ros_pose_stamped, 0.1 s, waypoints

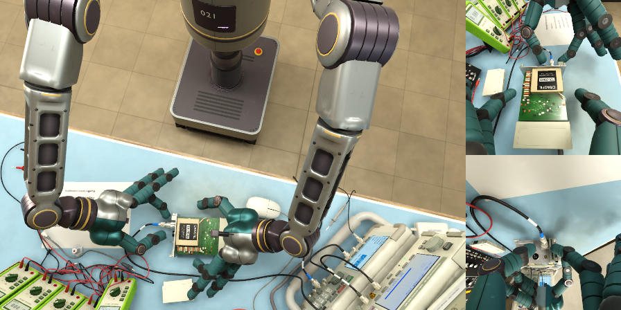R 884 4 954, -6 64 -76, -100 -8 1, 35, tips 0 -33 232, 37 164 207, 0 30 234, -37 164 207. L 887 139 964, 17 -70 -70, -98 -19 -5, 147, tips 0 94 232, 37 -164 207, 0 -81 235, -37 -164 207. Camera 851 213 1970, -23 -4 -97, -23 97 1
right_pose: {position: {x: 0.8837, y: 0.0037, z: 0.9536}, orientation: {x: -0.687, y: 0.640, z: 0.257, w: 0.230}}
right_gripper: {position: 0.0351}
right_thumb: {thumb_x: 0.0000, thumb_y: -0.0332, thumb_z: 0.2316}
right_index: {index_x: 0.0368, index_y: 0.1638, index_z: 0.2068}
right_middle: {middle_x: 0.0000, middle_y: 0.0302, middle_z: 0.2344}
right_ring: {ring_x: -0.0368, ring_y: 0.1643, ring_z: 0.2065}
left_pose: {position: {x: 0.8867, y: 0.1388, z: 0.9636}, orientation: {x: 0.703, y: -0.595, z: 0.315, w: 0.228}}
left_gripper: {position: 0.1473}
left_thumb: {thumb_x: 0.0000, thumb_y: 0.0942, thumb_z: 0.2319}
left_index: {index_x: 0.0368, index_y: -0.1640, index_z: 0.2066}
left_middle: {middle_x: 0.0000, middle_y: -0.0814, middle_z: 0.2345}
left_ring: {ring_x: -0.0368, ring_y: -0.1640, ring_z: 0.2066}

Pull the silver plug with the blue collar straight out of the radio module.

right_pose: {position: {x: 0.8835, y: 0.0069, z: 0.9445}, orientation: {x: -0.685, y: 0.636, z: 0.258, w: 0.245}}
right_gripper: {position: 0.0357}
right_thumb: {thumb_x: 0.0000, thumb_y: -0.0340, thumb_z: 0.2315}
right_index: {index_x: 0.0369, index_y: 0.1640, index_z: 0.2068}
right_middle: {middle_x: 0.0000, middle_y: 0.0304, middle_z: 0.2345}
right_ring: {ring_x: -0.0369, ring_y: 0.1639, ring_z: 0.2064}
left_pose: {position: {x: 0.8876, y: 0.1333, z: 0.9543}, orientation: {x: 0.696, y: -0.592, z: 0.332, w: 0.235}}
left_gripper: {position: 0.1353}
left_thumb: {thumb_x: 0.0000, thumb_y: 0.0882, thumb_z: 0.2321}
left_index: {index_x: 0.0369, index_y: -0.1643, index_z: 0.2070}
left_middle: {middle_x: 0.0000, middle_y: -0.0733, middle_z: 0.2344}
left_ring: {ring_x: -0.0369, ring_y: -0.1643, ring_z: 0.2070}
